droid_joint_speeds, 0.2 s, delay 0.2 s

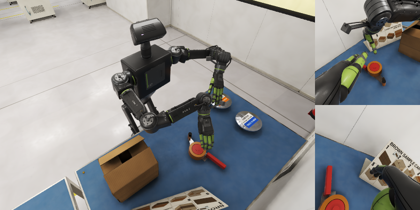R joints 81 9 -72 83 41 -111 89, 555 -34 1048, -4 -3 -100, 86 -51 -2, 96, tips 15 -23 117, 21 116 118, 4 117 119, -12 117 116, -28 114 95. L joints 71 64 -47 119 103 -78 32, 387 170 1134, -30 -33 -89, -85 53 9, 29, tips 56 -104 74, 27 -144 97, 4 -153 102, -18 -144 98, -39 -120 89. Torso joints 461. Base. Camera 759 -520 1851, -52 41 -75, 65 76 -3

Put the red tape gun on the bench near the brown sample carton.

[-0.04, -0.30, -0.58, -0.68, 0.50, 0.20, 1.19, 0.00, 0.000, 0.000, 0.000, 0.000, 0.000, 0.000, 0.000, 0.000, 0.000, 0.000, 0.000, 0.000, 0.000, 0.000, 0.000, -0.01, 0.00, 0.00, 0.00, 0.00, 0.01, 0.00, 0.70, 0.000, 0.000, 0.000, 0.000, 0.000, 0.000, 0.000, 0.000, 0.000, 0.000, 0.000, 0.000, 0.000, 0.000, 0.000, 0.002, 0.000, 0.000, 0.00]
